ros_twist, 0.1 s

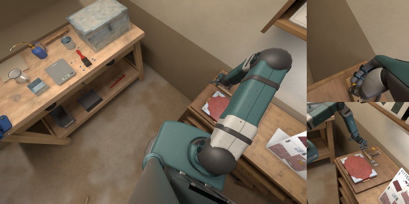R 644 -67 53, -1 -15 -99, 100 7 -2, 6, tips 15 36 125, 24 56 126, 7 58 125. Camera -9 196 907, 33 15 -93, 41 -91 0

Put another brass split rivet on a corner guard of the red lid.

twist: {linear: {x: 0.000, y: 0.000, z: 0.000}, angular: {x: 0.00, y: 0.00, z: 0.00}}
gripper: {position: 0.000}
thumb: {thumb_x: 0.000, thumb_y: -0.046, thumb_z: -0.008}
index: {index_x: -0.009, index_y: 0.050, index_z: 0.001}
middle: {middle_x: 0.000, middle_y: 0.021, middle_z: 0.001}
